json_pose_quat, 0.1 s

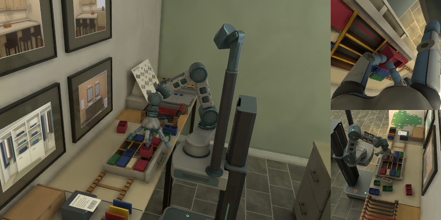R 337 32 908, 0 29 -96, -1 96 29, 3, tips 0 -10 157, 118 0 143, 0 11 158, -114 0 146. Base. Camera -83 1344 1749, 22 -88 -41, -96 -28 7
{"arm": {"position": [0.337, 0.032, 0.908], "rotation": [0.000, -0.007, 0.989, 0.144], "gripper": 0.003, "thumb": [0.000, -0.010, 0.157], "index": [0.118, 0.000, 0.143], "middle": [0.000, 0.011, 0.158], "ring": [-0.114, 0.000, 0.146]}, "base": [0.000, 0.000, 0.000]}

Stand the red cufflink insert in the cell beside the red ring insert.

{"arm": {"position": [0.337, 0.031, 0.902], "rotation": [-0.001, -0.008, 0.990, 0.143], "gripper": 0.000, "thumb": [0.000, -0.009, 0.156], "index": [0.119, 0.000, 0.143], "middle": [0.000, 0.008, 0.156]}}
